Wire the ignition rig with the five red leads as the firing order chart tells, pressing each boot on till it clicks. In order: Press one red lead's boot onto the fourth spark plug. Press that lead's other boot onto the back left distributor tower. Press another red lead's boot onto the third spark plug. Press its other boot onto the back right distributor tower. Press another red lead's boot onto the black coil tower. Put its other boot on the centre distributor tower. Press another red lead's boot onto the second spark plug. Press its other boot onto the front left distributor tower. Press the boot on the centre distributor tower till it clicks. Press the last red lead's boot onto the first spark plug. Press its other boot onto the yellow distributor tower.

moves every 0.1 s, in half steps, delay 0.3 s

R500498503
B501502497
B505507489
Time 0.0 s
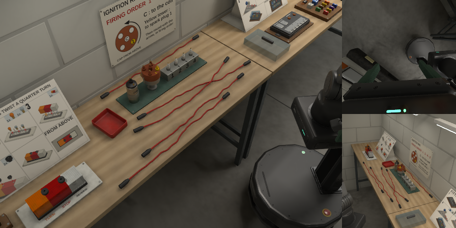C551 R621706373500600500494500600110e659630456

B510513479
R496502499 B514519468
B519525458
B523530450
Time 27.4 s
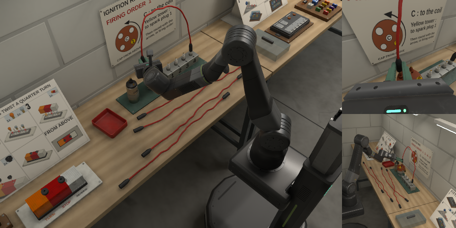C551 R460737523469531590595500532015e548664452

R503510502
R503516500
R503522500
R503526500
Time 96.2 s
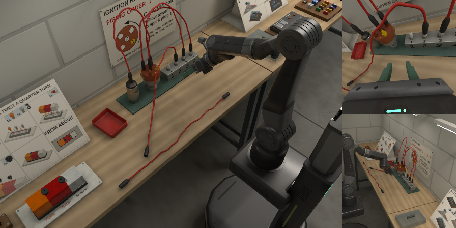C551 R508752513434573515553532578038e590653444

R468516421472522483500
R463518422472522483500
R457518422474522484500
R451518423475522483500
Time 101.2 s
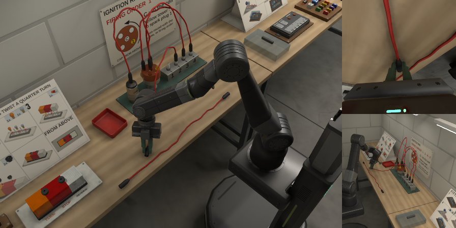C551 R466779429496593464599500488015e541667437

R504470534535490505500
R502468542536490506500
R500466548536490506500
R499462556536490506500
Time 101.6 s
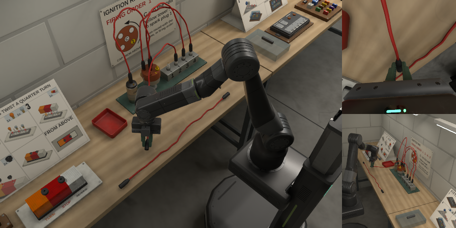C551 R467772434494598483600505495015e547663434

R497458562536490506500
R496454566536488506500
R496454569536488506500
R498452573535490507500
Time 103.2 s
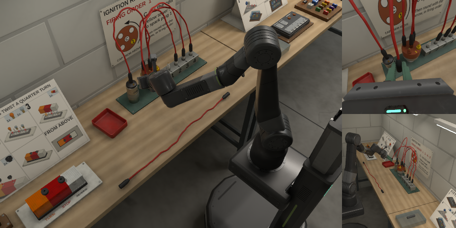C551 R466738497465560572592507539015e563657441

R509502537516494502500
R503500518
hold
R501498498502500501500
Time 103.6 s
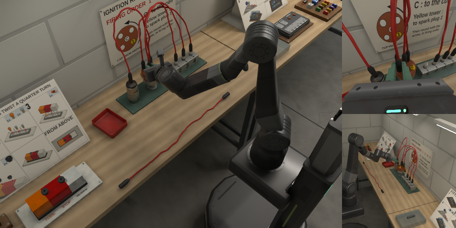C551 R468737513457541580588501547015e563658448

hold
hold
hold
R500506500
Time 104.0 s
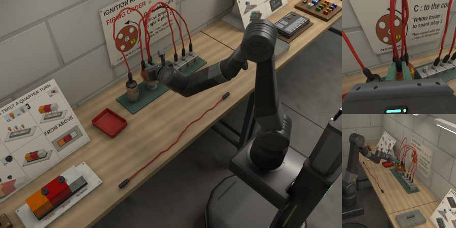C551 R468737516456537581588500548015e562658450

R497514500
R497520500
R500522500
R503526500
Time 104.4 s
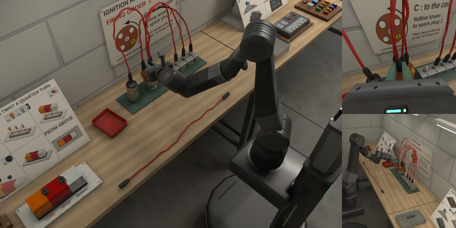C551 R468738516456537581588500548015e562658450

R503530500
R504538501
R503546502
R503540502
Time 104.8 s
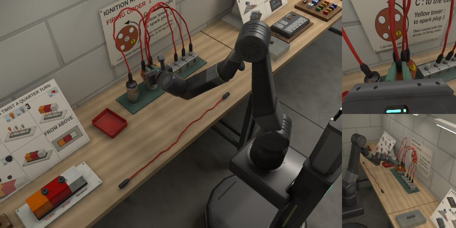C551 R468743515455536582588500548015e558659451

R503538502
R503526502
R503512502
R503502502
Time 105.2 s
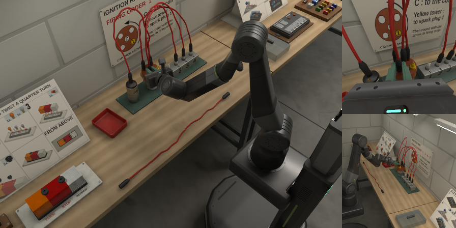C551 R468744515455533583588501548015e555661453

R504496501
R504494501
hold
hold
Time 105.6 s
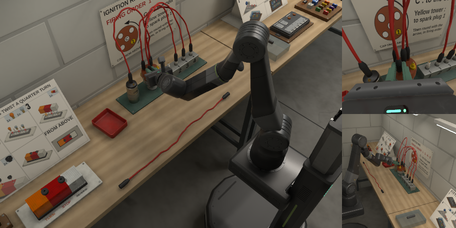C551 R467744516455536582588500548015e557660452

R504494501500500500510
R504494501500500500508
hold
hold
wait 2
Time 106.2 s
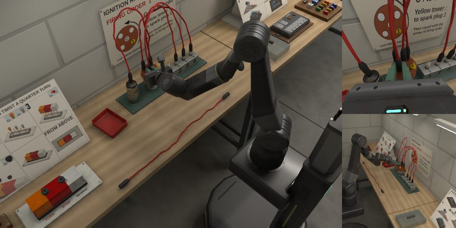C551 R467744516455538581588500548015e558660452

R500496500500504500500
R502492501500512500500
R502490501500520500500
R503486502500526500500
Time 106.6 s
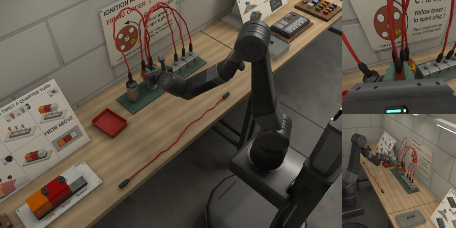C551 R468744516455537581588500548023e558660452

R506482502500532500500
R506480502500534500500
R504480501500534500500
R504480501500534500500
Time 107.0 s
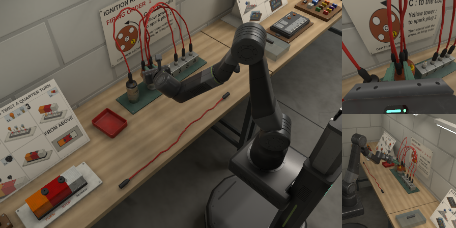C551 R468742516465537586592500538023e554661449

R506484502500530500500
R507490508500524500500
R505498517501516498500
R503506525
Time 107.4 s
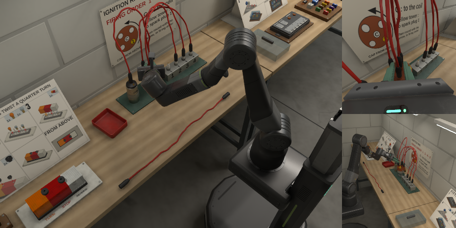C551 R469737517491538592599500510023e547664447

R505508529
R504508527
R503506518
R504504511
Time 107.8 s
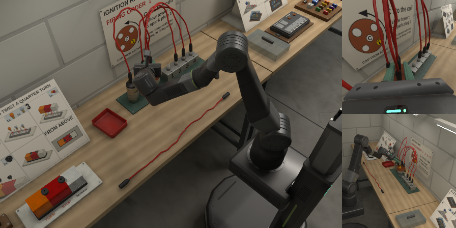C551 R469737520503538593600499498023e542667448

hold
hold
R503498500499500502477
hold
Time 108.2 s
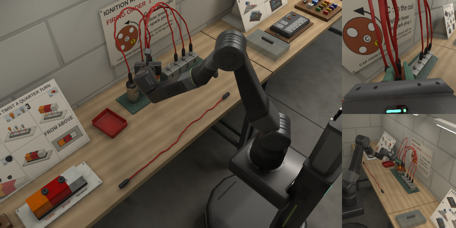C551 R469739524502537593600499498023e541667450

hold
hold
hold
R506498499501500498500
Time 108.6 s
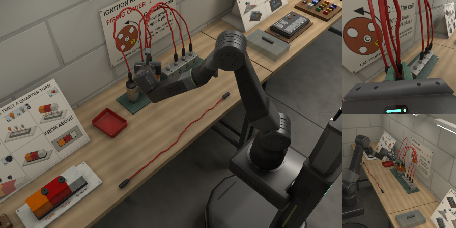C551 R469739524502538592600500498016e541667450

hold
hold
R507510501
R507520501
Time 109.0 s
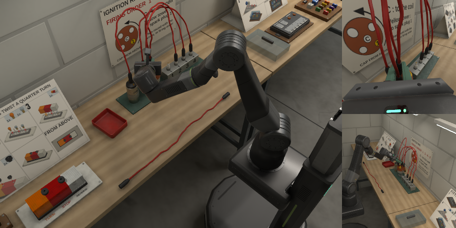C551 R469739524502538593600500498015e541667450

R506532502
R506542502
R508544503
R508540503
R508526503
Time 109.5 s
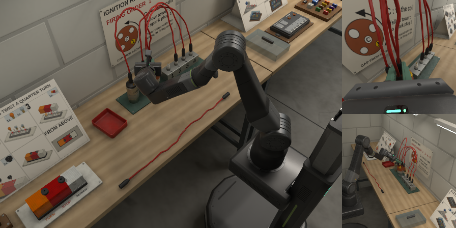C551 R468739524501535594600502498014e540668450

R508510503
R508500503
R509494502
R509492502
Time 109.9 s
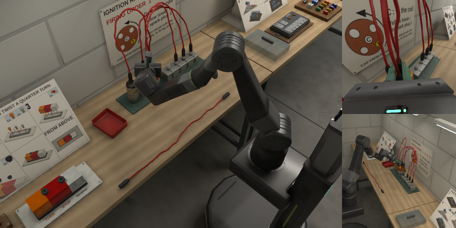C551 R468739524501534594600502498015e540668451

hold
hold
R509492502500502500510
R509492502500502500509
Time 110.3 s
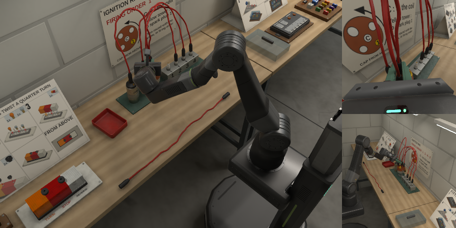C551 R468739524501538593600500498015e541668450

hold
hold
hold
hold
R502494488
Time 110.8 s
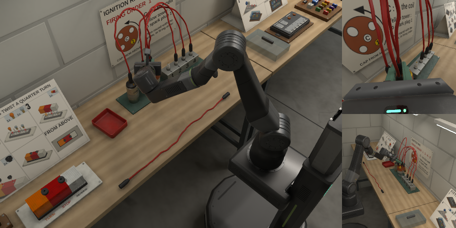C551 R468739524501538592600500498015e541667450

R502484468
R501474450501498498500
R500468442498494496500
R501474450496488489514
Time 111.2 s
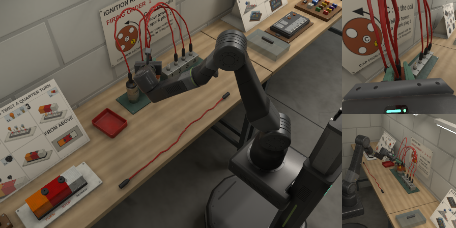C551 R469738524502538593600500498024e542667450

R508488468492482481500
R514500483490478477500
R517504488489476476500
R523508490489474476500
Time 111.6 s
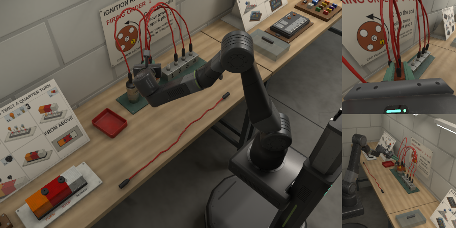C551 R469732512499539592600495503024e546664444

R527510491489474476500
R531512494489476476500
R533514493490476477500
R538516494490476477500
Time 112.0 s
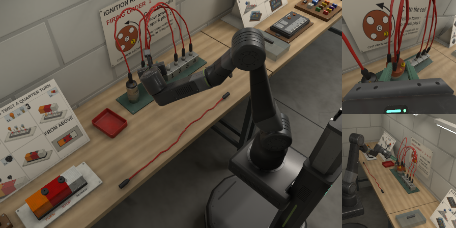C551 R472733509491547588595478522038e555660443

R541518497489476476500
R544520496489476476500
R547522496489476476500
R548522497489476476500
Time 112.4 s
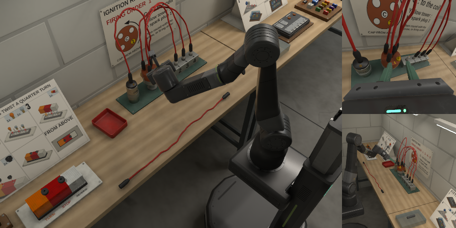C551 R479737508484556581583463541038e564657443

R549522496489476476500
R552524495489476476500
R555524498489476476500
R555524498489476476500
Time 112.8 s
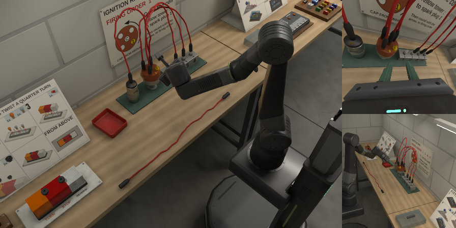C551 R488741507481564574568454557038e574654442

R557524496490476477500
R558524495491474475500
R559524496490476474500
R558524498489476476500
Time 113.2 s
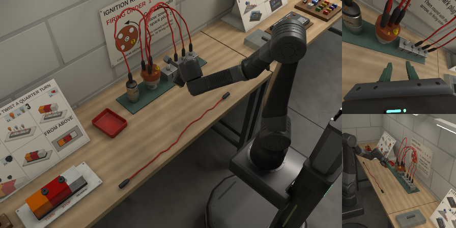C551 R501747506481575563544449574038e582653442

R558524498489476476500
R558524495490476474500
R555522495490476474500
R555522495489476476500
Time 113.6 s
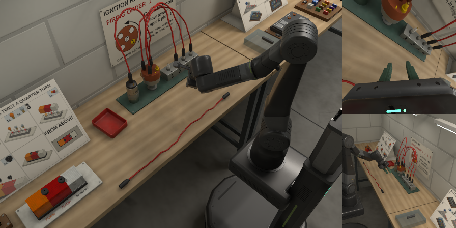C551 R514753506484583554519449584038e590652440

R557522496489476476500
R554520497490474474500
R551520497490474474500
R549518496490476474500
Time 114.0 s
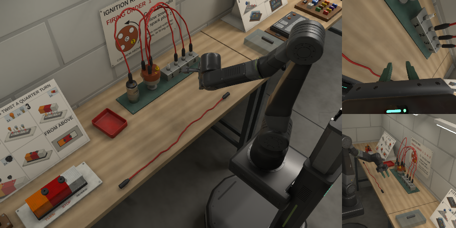C551 R526758505491589545493455589038e594652439

R547518496490476474500
R545516498489476476500
R542516498489476476500
R540514498491476475500
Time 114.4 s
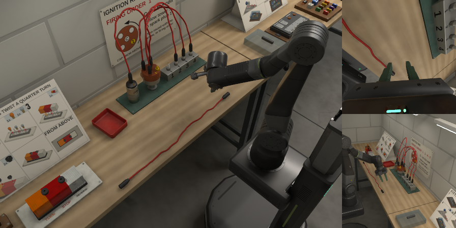C551 R538762504501593537468466588038e595652438

R535514497491476475500
R531514499489476476500
R526512500490478477500
R518508499492482481500
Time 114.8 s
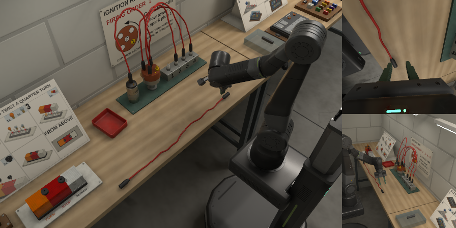C551 R547766504513594531446481582038e593652439

R508504499496486486500
R503502500498492493500
hold
hold
